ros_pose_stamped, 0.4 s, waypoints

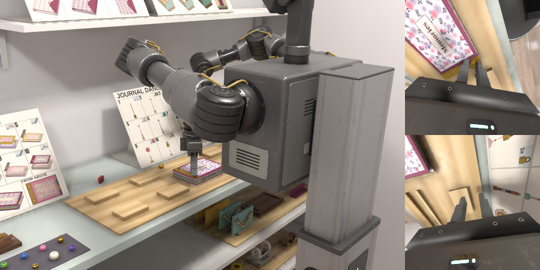R 611 -227 903, -1 0 -100, 100 4 -1, 29. L 425 -16 876, 0 0 -100, -76 64 0, 17. Base. Camera -556 945 1466, 66 -68 -32, -71 -70 1
right_pose: {position: {x: 0.6111, y: -0.2269, z: 0.9027}, orientation: {x: -0.691, y: -0.723, z: 0.002, w: 0.002}}
right_gripper: {position: 0.0290}
left_pose: {position: {x: 0.4246, y: -0.0160, z: 0.8763}, orientation: {x: 0.422, y: -0.907, z: 0.000, w: 0.002}}
left_gripper: {position: 0.0168}
base: {forward: 0.0000, left: 0.0000, turn_left: 0.000}

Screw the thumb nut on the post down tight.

right_pose: {position: {x: 0.6114, y: -0.2271, z: 0.9024}, orientation: {x: -0.691, y: -0.723, z: 0.002, w: 0.002}}
left_pose: {position: {x: 0.4256, y: -0.0156, z: 0.8762}, orientation: {x: -0.019, y: -1.000, z: 0.001, w: -0.002}}
left_gripper: {position: 0.0127}
